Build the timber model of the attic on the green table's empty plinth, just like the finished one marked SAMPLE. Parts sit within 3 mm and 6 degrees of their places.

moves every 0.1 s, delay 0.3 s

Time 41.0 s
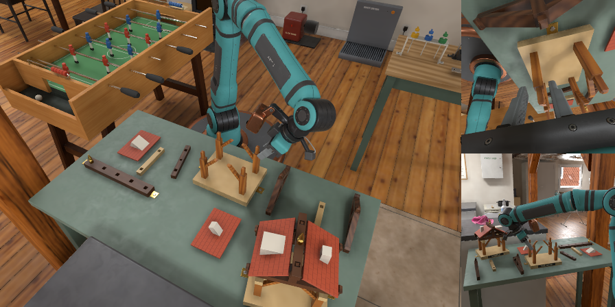C545 R524671423451584525454500411034

R447483513501476503500
R441496515500475503500
R439505516500475504500
R439511516500475504500
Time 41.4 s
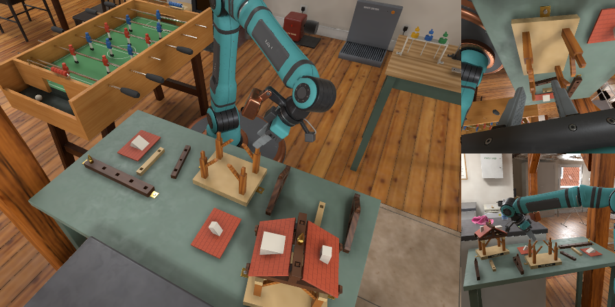C545 R517659424446583517471500404042

R440515516499475504500
R440517516499474503500
R441518516499474503500
R441518516499474503500
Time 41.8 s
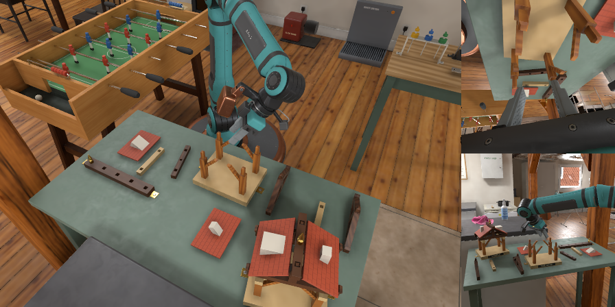C545 R497660429441580501499500400042

R442518515498475503500
R442518515498475503500
R442518515498474503500
R442518516498474503500
